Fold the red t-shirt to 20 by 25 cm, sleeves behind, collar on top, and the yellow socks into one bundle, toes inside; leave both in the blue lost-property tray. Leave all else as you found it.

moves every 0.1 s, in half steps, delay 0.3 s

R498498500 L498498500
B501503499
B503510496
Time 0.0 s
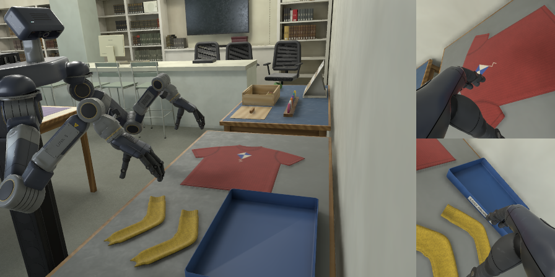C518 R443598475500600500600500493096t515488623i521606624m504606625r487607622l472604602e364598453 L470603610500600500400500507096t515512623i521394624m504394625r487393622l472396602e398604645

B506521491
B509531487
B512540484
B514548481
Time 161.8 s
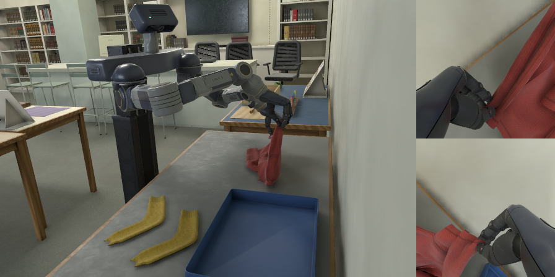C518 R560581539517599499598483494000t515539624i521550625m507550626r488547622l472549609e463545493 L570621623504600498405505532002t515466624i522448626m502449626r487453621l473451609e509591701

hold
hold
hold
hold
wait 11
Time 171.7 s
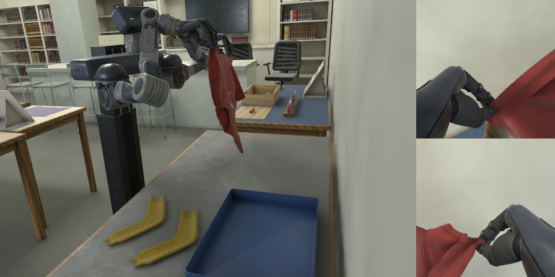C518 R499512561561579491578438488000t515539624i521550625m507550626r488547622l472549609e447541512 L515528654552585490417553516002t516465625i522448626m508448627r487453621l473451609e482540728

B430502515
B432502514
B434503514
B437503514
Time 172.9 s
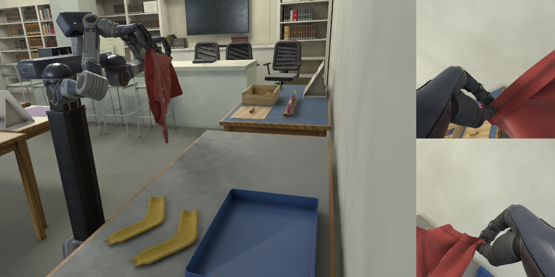C518 R433511606562579498579438498000t515539624i521550625m507550626r488547622l472549609e388541551 L439528701553584496416554507002t516465625i522448626m508447627r487453621l473451609e398541770

hold
hold
hold
hold
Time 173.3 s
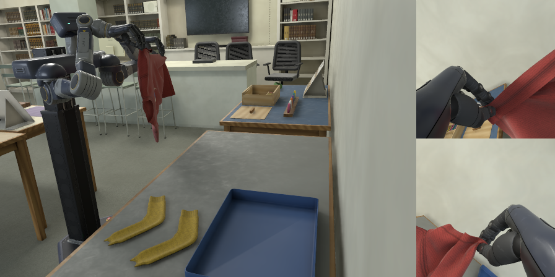C518 R427511610562579499579438498000t515539624i521550625m507550626r488547622l472549609e382541554 L431528705554584497416554506002t516465625i522448626m508447627r487453621l473451609e390541773

hold
hold
hold
hold
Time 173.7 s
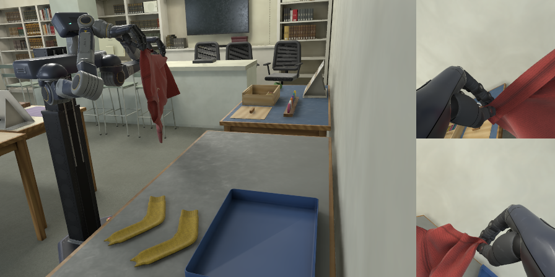C518 R428512609562579499579438498000t515539624i521550625m507550626r488547622l472549609e383541554 L432528704553585497416553506002t516465625i522448626m508447627r487453621l473451609e390540773

hold
hold
hold
hold
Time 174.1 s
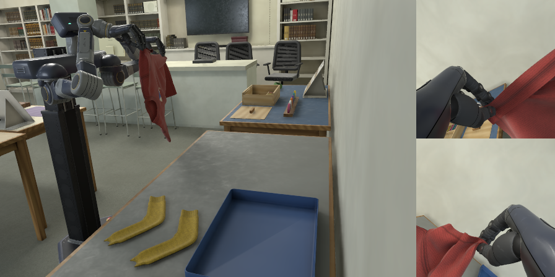C518 R427512609562579499579438498000t515539624i521550625m507550626r488547622l472549609e383541554 L432528704553585497416553506002t516465625i522448626m508447627r487453621l473451609e390540773

hold
hold
hold
hold
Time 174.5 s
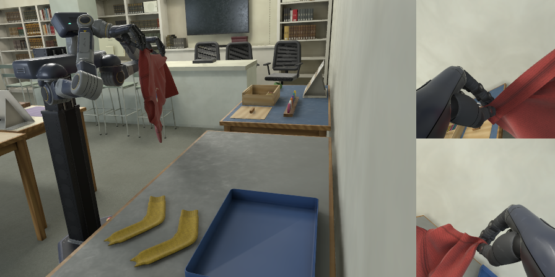C518 R427512609562579499579438498000t515539624i521550625m507550626r488547622l472549609e383541554 L432528704553585497416553506002t516465625i522448626m508447627r487453621l473451609e390540773

hold
hold
hold
hold
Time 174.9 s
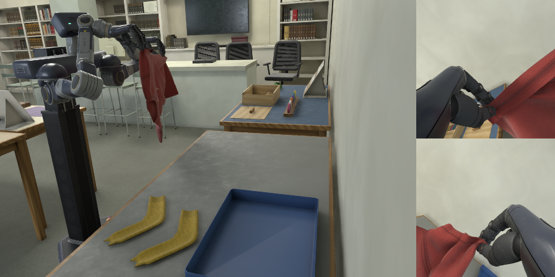C518 R428512609562579499579438498000t515539624i521550625m507550626r488547622l472549609e383541554 L432528704553585497416553506002t516465625i522448626m508447627r487453621l473451609e390540773

hold
hold
hold
hold
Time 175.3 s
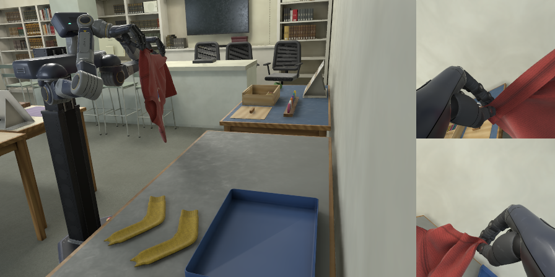C518 R427512609562579499579438498000t515539624i521550625m507550626r488547622l472549609e383541554 L432528704553585497416553506002t516465625i522448626m508447627r487453621l473451609e390540773

hold
hold
hold
hold
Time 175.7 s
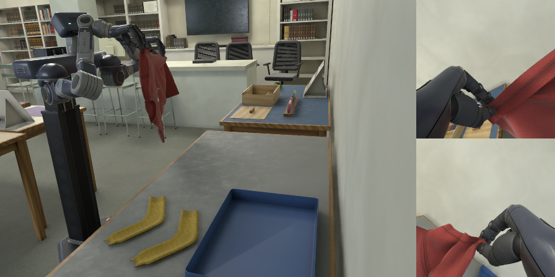C518 R427512609562579499579438498000t515539624i521550625m507550626r488547622l472549609e383541554 L432528704553585497416553506002t516465625i522448626m508447627r487453621l473451609e390540773

hold
hold
hold
hold
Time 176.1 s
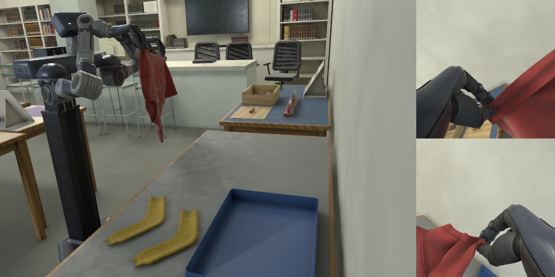C518 R428512609562579499579438498000t515539624i521550625m507550626r488547622l472549609e383541554 L432528704553585497416553506002t516465625i522448626m508447627r487453621l473451609e390540773

hold
hold
hold
R496500499 L498500498
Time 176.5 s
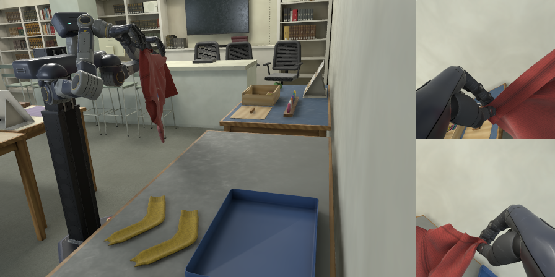C518 R428512609562579499579438498000t515539624i521550625m507550626r488547622l472549609e383541554 L432528704553585497416553506002t516465625i522448626m508447627r487453621l473451609e390540773

R497506496e494502493 L499506496e492500502
R497514495500502502500e487500484 L501514494500502502500e483502506
R496522491501504504500e477500478 L504526489501504504500e481506508
R496530489501504506500e470500474 L507534486501504504500e489512508
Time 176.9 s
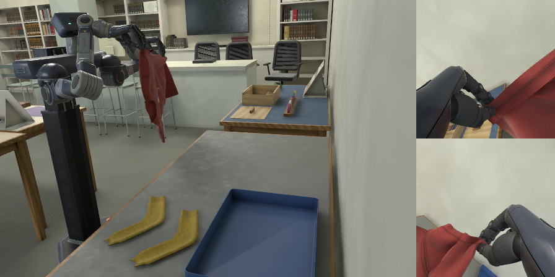C518 R427512609562579499579438498000t515539624i521550625m507550626r488547622l472549609e383541554 L432528704553585497416553506002t516465625i522448626m508447627r487453621l473451609e390540773

R497538486501506506500e465500470 L513542483501504506500
R499542484501506506500e463502471 L515548483501504506500
R499544484502506508500e466504472 L514552481501506506500
R499546484502506508500e473510479 L514550481501506506500
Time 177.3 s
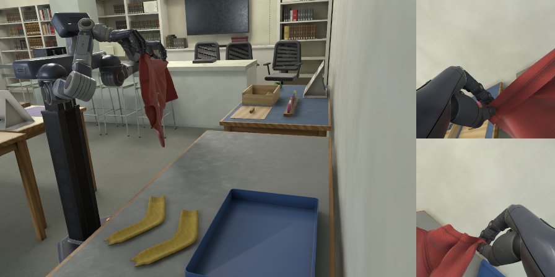C518 R427518608559581498581441496000t515539624i521550625m507550626r488547622l472549609e378541550 L434535702551586496414551508002t516465625i522448626m508447627r487453621l473451609e387542775

R497546486502506508500e476512481 L512550481501506506500
R497544484502506508500e467502480 L512550481501506506500
R499544484502508508500e474506483 L514548481501506506500
R499544484499508506500 L514548479501506506500
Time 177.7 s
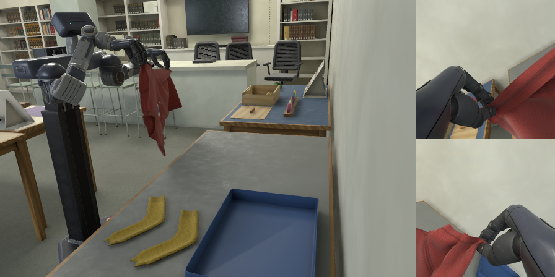C518 R428528604554584496583446491000t515539624i521550625m507550626r488547622l472549609e371542544 L438546697546589495412546512002t516465625i522448626m508448627r487453621l473451609e390546774

R499544484500506508500 L514550481501504506500
R499544484502506508500 L514550481501504506500
R497544484502506508500 L514550481501506506500
R497544484501506506500 L512550481501506506500e518538488
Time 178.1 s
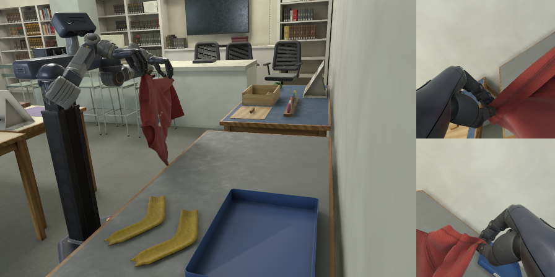C518 R428538601549587493586450486000t515539624i521550625m507550626r488547622l472549609e366544541 L441557693541591494411542517002t516465625i522448626m508448627r487453621l473451609e393552773

R499544484501508506500 L512550481501506506500
R499546484502508508500 L514550481501506506500
R497546486502506508500 L515550483502506508500
R499544486500506508500e487518495 L515550483502506508500
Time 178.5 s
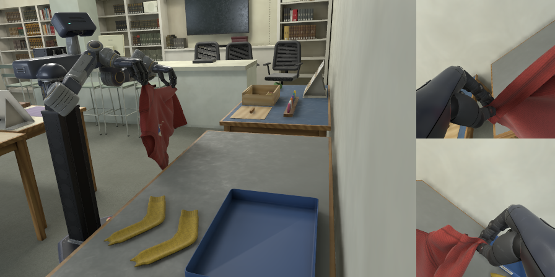C518 R428548597544589493588455482000t515539624i521550625m507550626r488547622l472549609e364550539 L445569688536593493409537521002t516465625i522448626m508448627r487453621l473451609e396558771

R499542484500506508500e487516495 L514550481501504506500
R499544484502508508500e489524494 L514550481501504506500
R499544484502508508500e489524494 L514548481501506506500
R497544486501506506500e487520499 L515548483501506506500
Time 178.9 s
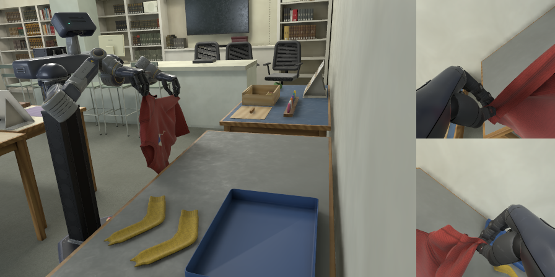C518 R428559594538592491589461477000t515539624i521550625m507550626r488547622l472549609e362555538 L448581684530595493408531525002t516465625i522449626m508448627r487453621l473451609e399565769

R498540488501506506500 L513546483501504506500
R498534488501506506500 L511538485501504504500
R498526490 L508528488500504502500
R499516494500502502500 L505518493500502502500
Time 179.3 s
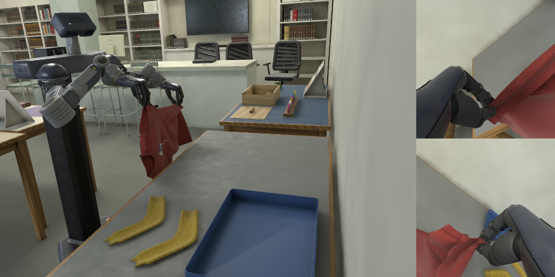C518 R428569591533594490590466472000t515539624i521550625m507550626r488547622l472549609e359560537 L452592680525596493408527529002t516465625i522449626m508448627r487453621l473451609e401571767

R497506496 L500508498
R498500498 L498502500
hold
hold
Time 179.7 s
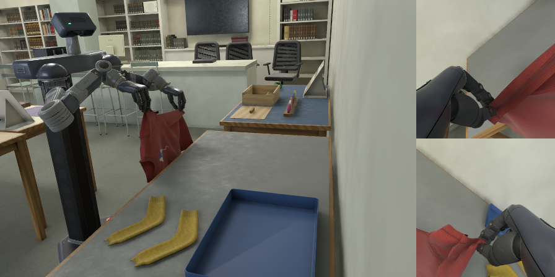C518 R428574589530595490590469470000t515539624i521550625m507550626r488547622l472549609e357564536 L454597678523597493408524531002t516465625i522449626m508448627r487453621l473451609e402574765

hold
hold
hold
hold
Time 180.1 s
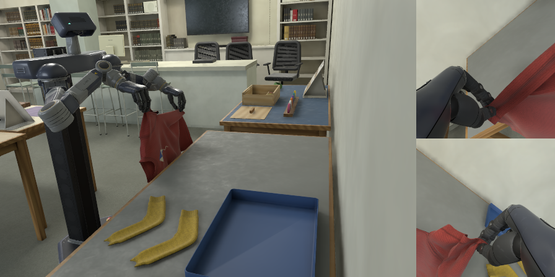C518 R428574589530595490590469469000t515539624i521550625m507550626r488547622l472549609e357564536 L454598678523597493408524531002t516465625i522449626m508448627r487453621l473451609e402575765

L498498502
hold
hold
hold
hold
